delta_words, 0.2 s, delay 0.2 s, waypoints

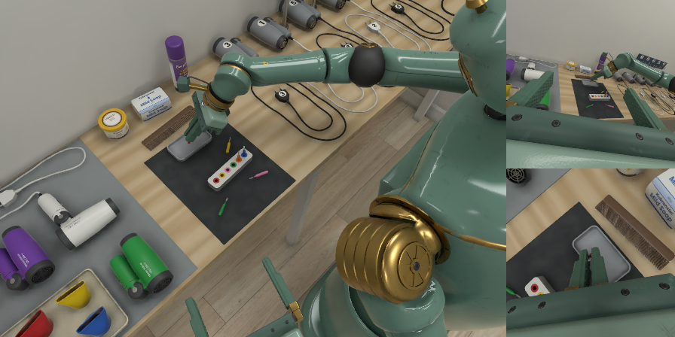R -142 758 563, -55 82 -16, -29 0 96, 5. L -22 554 142, -44 7 90, 89 -11 44, 110. Camera 816, 1 85 52, 100 -2 0

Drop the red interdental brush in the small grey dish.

R left 9 down 14 away 13 cw 2 tipleft 2 close 5 L right 0
